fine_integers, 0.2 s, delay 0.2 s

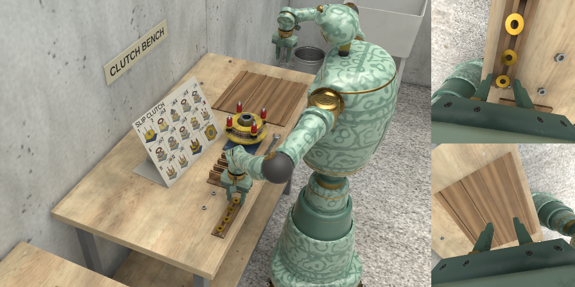R 369 -390 216, 0 0 -100, -98 20 0, 43. L 287 391 21, 0 0 -100, 100 -1 0, 44. Base. Camera -143 1514 1273, 32 -70 -63, -91 -41 -1
36914,-38978,21632,19889,-24316,6,4284,28726,39086,2077,-22289,-22104,-35,4431,0,0,0

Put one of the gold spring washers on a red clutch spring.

36925,-39006,21617,19887,-24316,2,4284,28720,39063,1931,-22191,-22200,-36,431,2,4,-1
